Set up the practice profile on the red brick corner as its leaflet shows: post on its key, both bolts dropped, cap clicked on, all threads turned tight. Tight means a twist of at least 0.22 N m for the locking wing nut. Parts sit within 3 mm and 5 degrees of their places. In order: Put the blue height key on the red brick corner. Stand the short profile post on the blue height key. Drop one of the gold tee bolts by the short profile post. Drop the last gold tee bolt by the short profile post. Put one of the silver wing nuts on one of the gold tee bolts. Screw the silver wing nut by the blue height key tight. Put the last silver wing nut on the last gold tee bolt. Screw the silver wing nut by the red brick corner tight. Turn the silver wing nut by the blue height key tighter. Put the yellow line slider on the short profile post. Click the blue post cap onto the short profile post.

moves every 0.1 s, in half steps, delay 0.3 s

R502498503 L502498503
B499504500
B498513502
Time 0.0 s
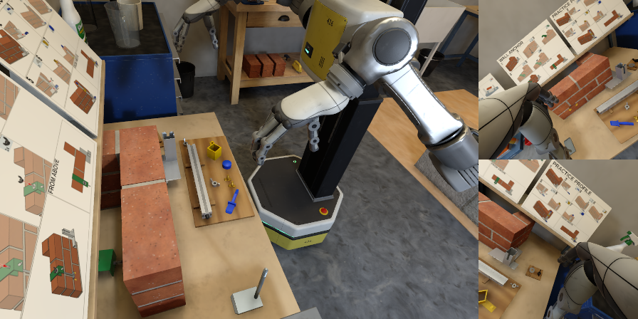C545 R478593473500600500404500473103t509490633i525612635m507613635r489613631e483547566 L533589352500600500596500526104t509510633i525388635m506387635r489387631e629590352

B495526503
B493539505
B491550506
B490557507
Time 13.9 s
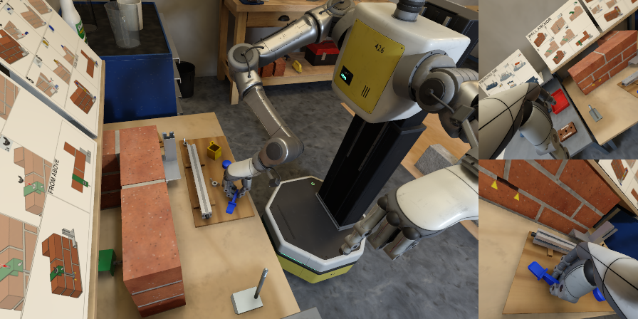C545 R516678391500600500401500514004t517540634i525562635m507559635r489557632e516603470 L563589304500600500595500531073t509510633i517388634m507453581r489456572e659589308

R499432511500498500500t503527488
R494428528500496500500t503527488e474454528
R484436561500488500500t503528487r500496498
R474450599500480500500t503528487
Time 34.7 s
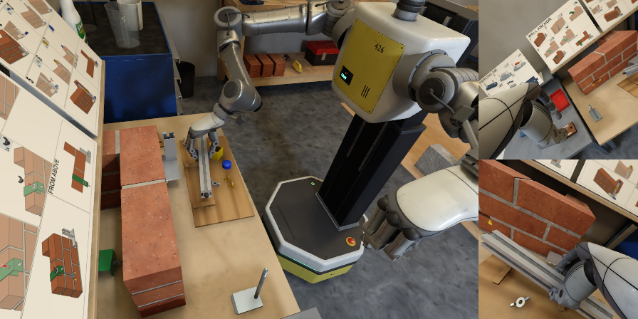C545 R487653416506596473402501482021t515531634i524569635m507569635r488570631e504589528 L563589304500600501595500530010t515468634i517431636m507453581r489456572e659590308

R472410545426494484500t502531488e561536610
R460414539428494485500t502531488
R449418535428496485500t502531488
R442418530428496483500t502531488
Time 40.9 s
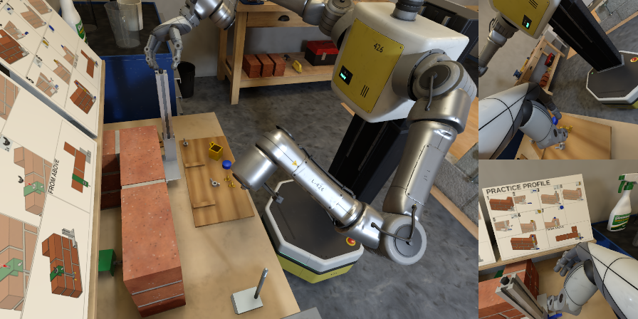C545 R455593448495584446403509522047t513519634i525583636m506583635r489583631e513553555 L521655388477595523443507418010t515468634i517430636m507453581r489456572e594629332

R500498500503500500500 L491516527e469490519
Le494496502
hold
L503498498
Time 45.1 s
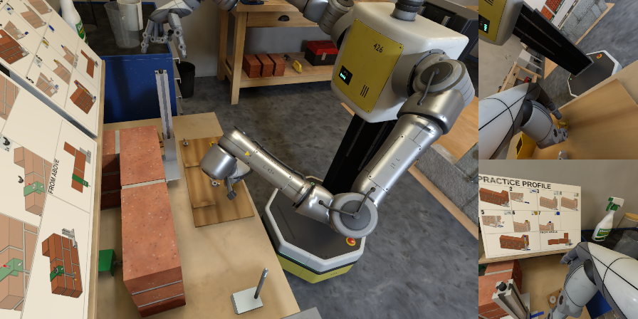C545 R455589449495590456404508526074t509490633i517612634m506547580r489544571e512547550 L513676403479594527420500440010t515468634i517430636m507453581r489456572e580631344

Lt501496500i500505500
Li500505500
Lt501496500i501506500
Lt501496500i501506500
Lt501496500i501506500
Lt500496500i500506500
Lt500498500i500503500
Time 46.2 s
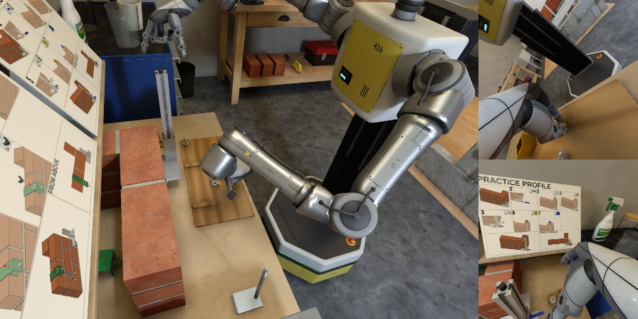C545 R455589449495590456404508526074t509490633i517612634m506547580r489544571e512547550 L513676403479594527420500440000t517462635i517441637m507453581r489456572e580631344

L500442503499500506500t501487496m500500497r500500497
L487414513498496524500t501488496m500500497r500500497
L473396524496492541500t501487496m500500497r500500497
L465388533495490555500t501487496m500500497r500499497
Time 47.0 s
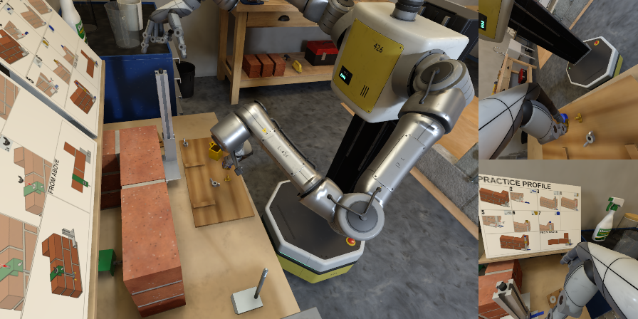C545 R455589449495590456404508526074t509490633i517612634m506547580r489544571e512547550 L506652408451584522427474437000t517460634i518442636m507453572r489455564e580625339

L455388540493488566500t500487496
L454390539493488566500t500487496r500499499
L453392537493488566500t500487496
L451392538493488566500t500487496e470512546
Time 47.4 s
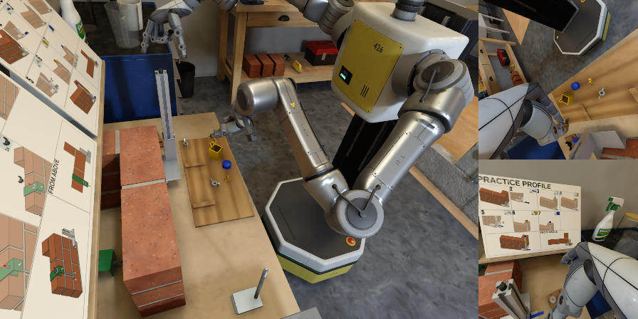C545 R455589449495590456404508526074t509490633i517612634m506547580r489544571e512547550 L495628415417555512452442434000t517460633i518442636m507452568r489454561e576624342

L450394539493488566500t500487496e471516553
L447394536493488566500t500487496e470514556
L442404530494490563500t500487496
L436442512495492542500t500487496
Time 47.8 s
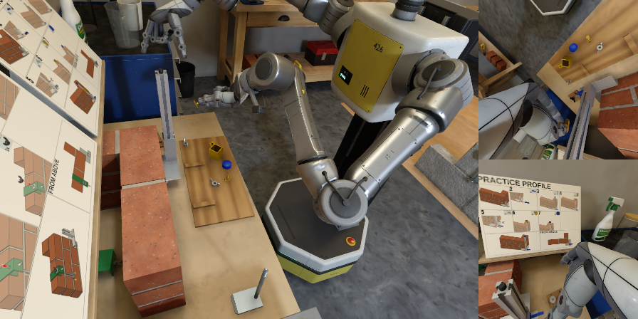C545 R455589449495590456404508526074t509490633i517612634m506547580r489544571e512547550 L484604422401514502488425435000t517460634i518442636m507451568r489453560e569624350

L437480494496496521500t500487495
L457502488t500487495
Lt500487495
L499502496t500488496
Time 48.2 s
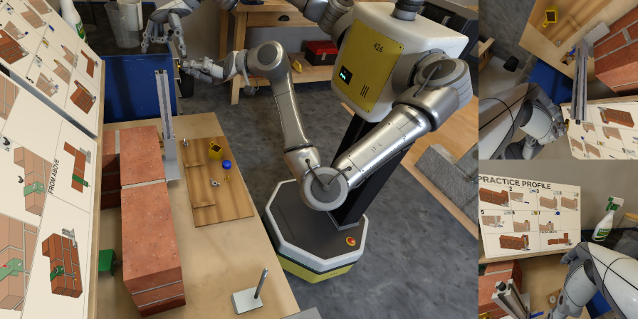C545 R455589449495590456404508526074t509490633i517612634m506547580r489544571e512547550 L471587426402480496518423438000t517460634i518442636m507451568r489453560e564624357

Lt500488496
Lt500488496
Lt500488496
Lt500488496
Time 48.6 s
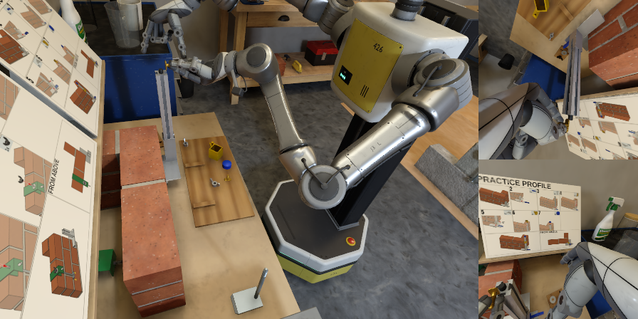C545 R455589449495590456404508526074t509490633i517612634m506547580r489544571e512547550 L467587425403478496520423439000t517460634i518442636m507451568r489453560e564624357

L503500498t500488496
Lt500488496
L504498499t500488496
Lt500488496i503514494
Lt500488496
Lt500487496
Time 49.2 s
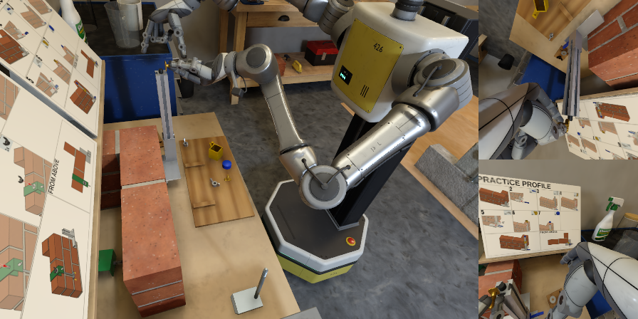C545 R455589449495590456404508526074t509490633i517612634m506547580r489544571e512547550 L467588425403478496520423439000t517460634i518442636m507451568r489453560e564624357

Lt500487496
Lt500487496i501513495
Lt500487496
Lt500487496
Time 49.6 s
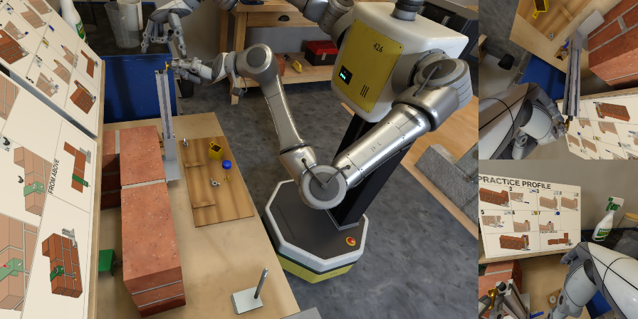C545 R455589449495590456404508526074t509490633i517612634m506547580r489544571e512547550 L467588425403478496520423439000t517460634i519442635m507452568r489453560e564624357

Lt500488496
L502498499503500500500t500488496
L502500499510504503500t500488496
L500502500518508504500t500488496
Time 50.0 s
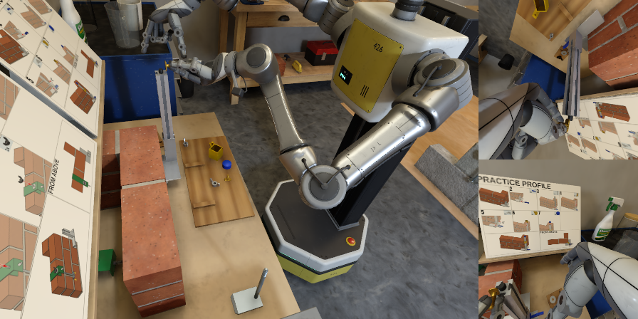C545 R455589449495590456404508526074t509490633i517612634m506547580r489544571e512547550 L467588425403478496520423439000t517460634i518442635m507452568r489453560e564624357

L500504500524510504500t500488496
L498504501524508504500t500488496
L501504502515506503500t500488496
Lt500488496
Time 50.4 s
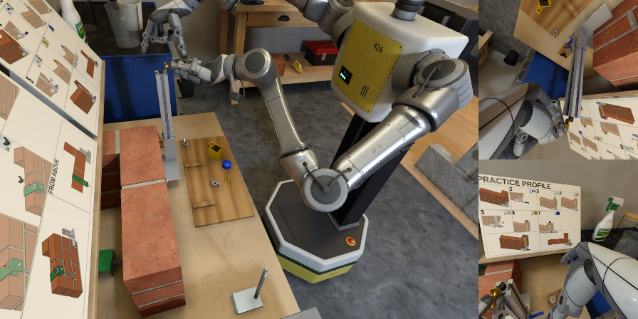C545 R455589449495590456404508526074t509490633i517612634m506547580r489544571e512547550 L467588425403476498518431430000t517460634i518442635m507452568r489453560e567627357

L503506500t500488496
L502514499t500488496
L502512499t500488496
Lt500488496
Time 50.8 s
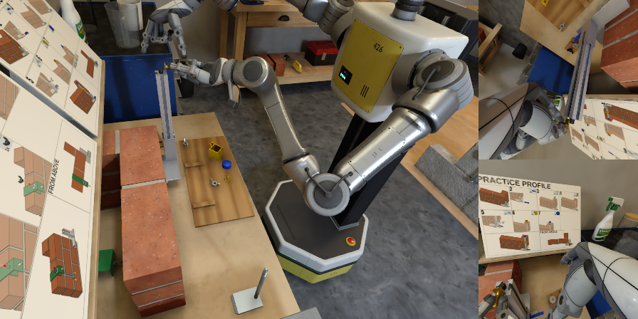C545 R455589449495590456404508526074t509490633i517612634m506547580r489544571e512547550 L466589426403475499517436425000t517460634i518442635m507452568r489453560e569630358

L504498499t500488496
Lt500488496
Lt500488496
Lt500488496
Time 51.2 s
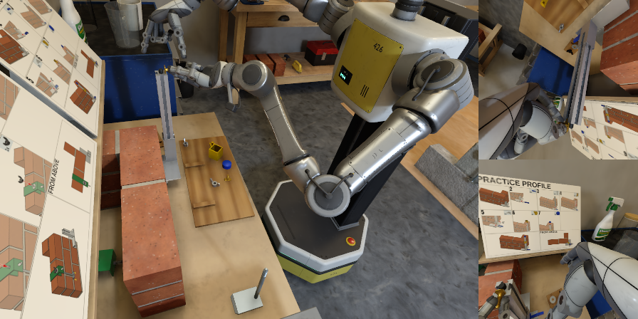C545 R455589449495590456404508526074t509490633i517612634m506547580r489544571e512547550 L466591426403475499517436425000t517460634i518442635m507452568r489453560e570631358

Lt500488496
L504496499t500488496
Lt500488496
Lt500488496
L502498499t500488496
Lt500488496
Lt500487496
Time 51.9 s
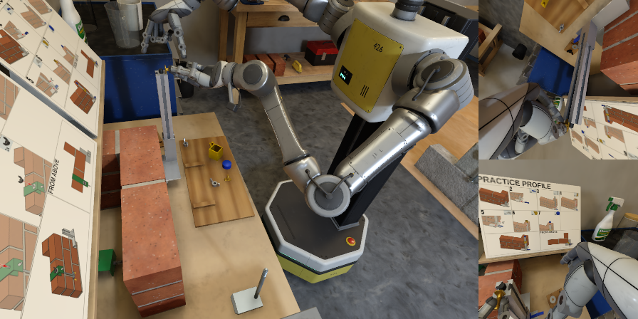C545 R455589449495590456404508526074t509490633i517612634m506547580r489544571e512547550 L467591426403475499517436425000t517460634i518442635m507452568r489453560e570631358

Lt500487496
Lt500488496
Lt500488496
Lt500488496
Lt500488496
Lt500488496
Lt500488496
Lt500488496
Lt500488496
L503510500t500488496e506512508
L502530499t500488496e516524510
L502562499t500487496
L502590499t500487496
L503614500t500488496
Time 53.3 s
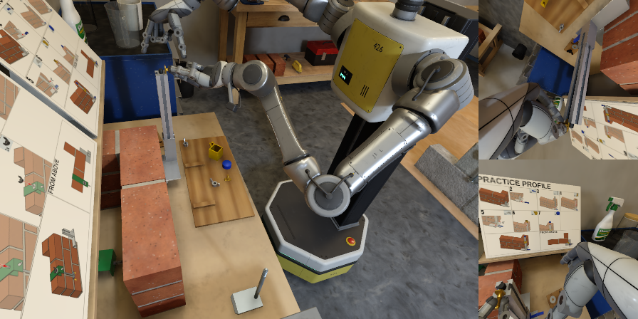C545 R455589449495590456404508526074t509490633i517612634m506547580r489544571e512547550 L466592426403475499517436425000t517460634i518442636m507452568r489453560e571633359

L503626500t500487495e563566525
L503632500t500487495e563564532
L504632502t500488496e561558533
L504618502t500488496e552546531
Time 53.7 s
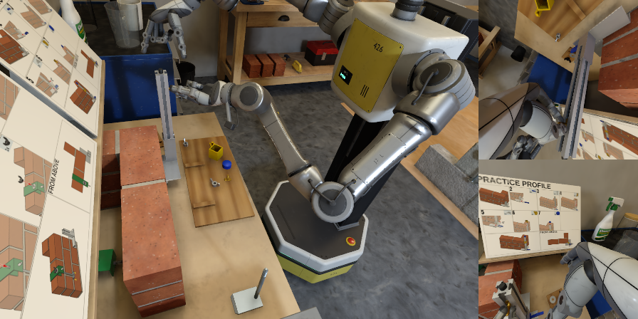C545 R455589449495590456404508526074t509490633i517612634m506547580r489544571e512547550 L466612426403475499517436425000t517460634i518442636m507452568r489453560e581645362

L504598499t500488496e539534528
L503564498t500487496
L503528500t500488496
L503504500t500487496
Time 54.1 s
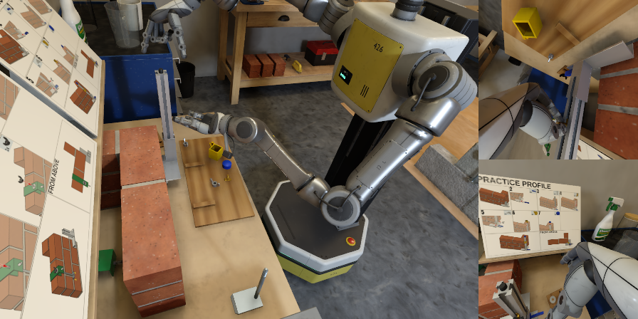C545 R455589449495590456404508526074t509490633i517612634m506547580r489544571e512547550 L466637426403475499518436425000t517460634i518442636m507452568r489453560e592655369

Lt500487496
Lt500487496
L502498499t500487496
Lt500487496
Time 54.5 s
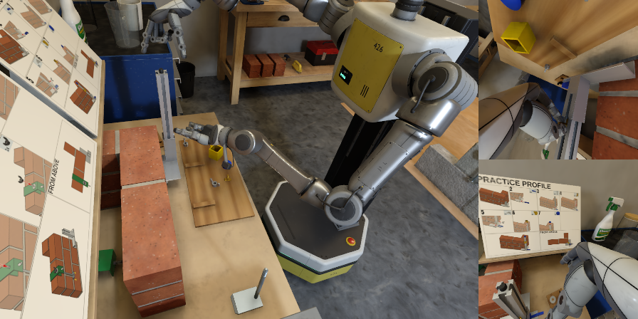C545 R455589449495590456404508526074t509490633i517612634m506547580r489544571e512547550 L466643426403475499518436425000t517460634i518442635m507452568r489453560e594656370

Lt500487495
Lt500487495
Lt500487496
Lt500487496
Lt500487496
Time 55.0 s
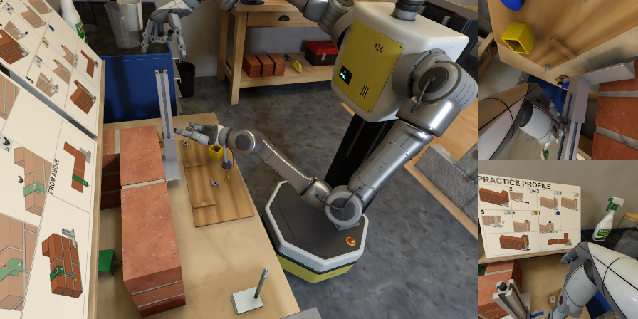C545 R455589449495590456404508526074t509490633i517612634m506547580r489544571e512547550 L466643426403475499518436425000t517460634i518442635m507452568r489453560e594656370

Lt500487496
Lt500487496
Lt500487496
Lt500487495
Lt500487495
Lt500487496
Lt500487496
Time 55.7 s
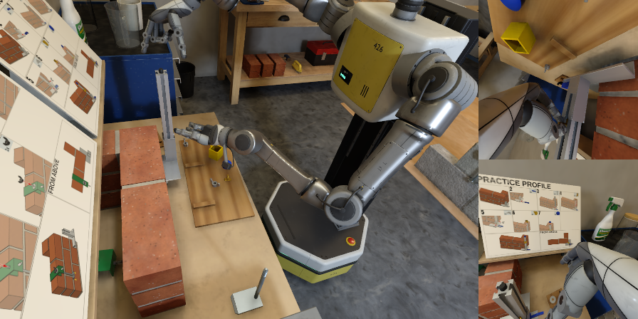C545 R455589449495590456404508526074t509490633i517612634m506547580r489544571e512547550 L466643426403475499518436425000t517460634i518442635m507452568r489453560e594656370

Lt500487496
Lt500487496
Lt500487496
Lt500487496
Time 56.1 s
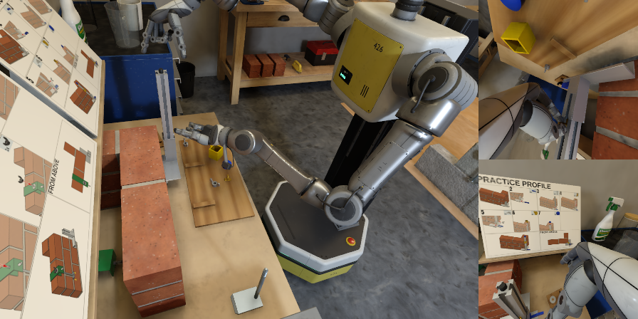C545 R455589449495590456404508526074t509490633i517612634m506547580r489544571e512547550 L466643426403475499518436425000t517460634i518442635m507452568r489453560e594656370

Lt500487495
Lt500487495
Lt500487496
Rt500502501i499498501 Lt500488496i502513495
Rt501507501i499491501 Lt500494498i501506498
Rt502511501i500488501 Lt500500499i500499500
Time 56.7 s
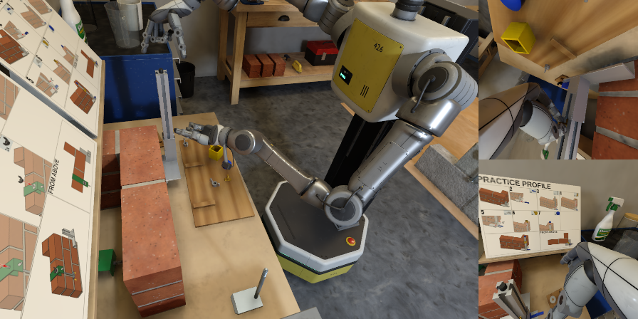C545 R455589449495590456404508526074t509490633i517612634m506547580r489544571e512547550 L466643426403475499518436425000t517460634i518442635m507452568r489453560e594656370

Rt502512500i500488500 Lt500501500
Rt502510500i500490500
Rt502510500i500490500 Lt500501500i500499500
Rt502510500i500490500 Lt500501500
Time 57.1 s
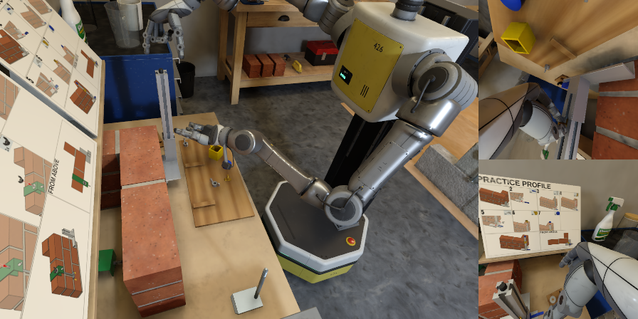C545 R455589449495590456404508526059t510499634i516601635m506547580r489544571e512547550 L466643426403475499518436425000t517461634i518441636m507452568r489453560e594656370

Rt502510500i500490500 Lt499505500i499494500m500500501r500501501
Rt502510500i500490500 Lt499506500i499492500m500502504r500502505
Rt501509500i500489500 Lt499504500m500501508r500501506
Rt501508500i500489500 Lt500501500i499496500m500500505r500501506
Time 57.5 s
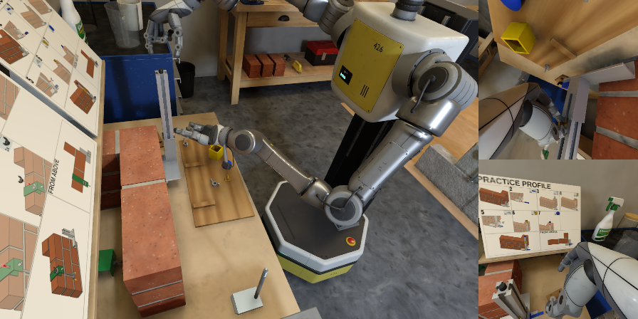C545 R455589449495590456404508526037t513514634i516586635m506547580r489544571e512547550 L466643426403475499517436425003t516464634i518438636m507452568r489454560e594656370

Rt501507500i500490500 Li499499500m500500503r500501506
Rt501508500i500495500 Lm500500502
Rt500499500 Lm500500502r500501503
Rt500507498i501489497m500500498r500500499 Lm500500502
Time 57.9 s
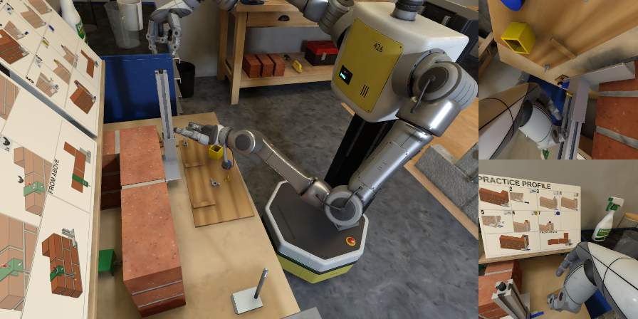C545 R455589449495590456404508526020t514524634i516573636m507547580r489544571e512547550 L466643426403475499518436425009t516468634i517431636m507453575r489456568e594656370

Rt500501500i500498500m501500500r501500500 Lm500500502
Rt500503501m500500501r500500501 Lm500500502
Rt500501501m500500501r500500501 Lm500500502
Rt500506499i500495499r500500499 Lm499500502
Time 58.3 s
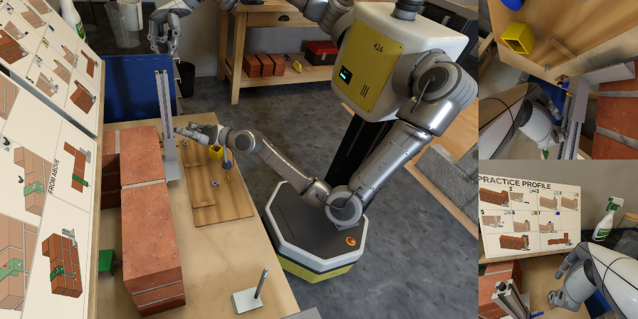C545 R455589449495590456404508526010t515530633i517565634m507547579r489544571e512547550 L466643426403475499518436425009t516468634i516431636m507453577r489457571e594656370

Rt500502500i499501500r500500499
Ri500502500 Lm500500501
Rr500500501
hold
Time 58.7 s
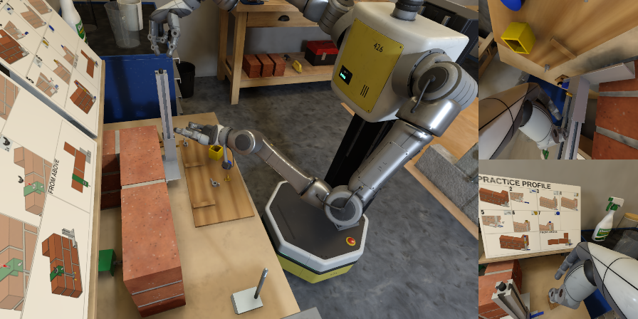C545 R455589449495590456404508526007t516533634i517566635m507547580r489544571e512547550 L466643426403475499517436425009t516468634i516431636m506453580r489457571e594656370

L518494504
L544490511
L564466514509498493500
L567430511525496483500
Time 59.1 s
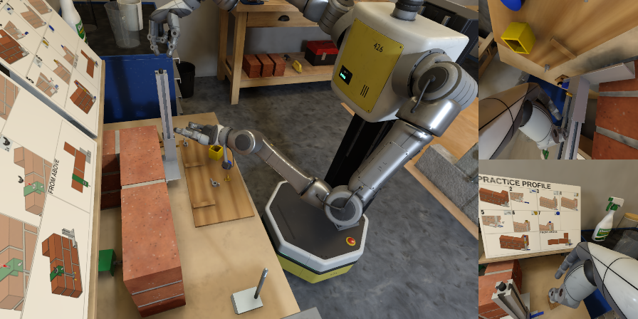C545 R455589449495590456404508526010t515531634i517569635m507547580r489544572e512547550 L467643426403475499517436425009t516468634i516431636m507453580r489457571e595656370

L559398504539496472500e488492494
L553380499548496465500
R519520485507490502500 L535372493553494461500
R544556463518478506500 L515372486555492460500e421462513
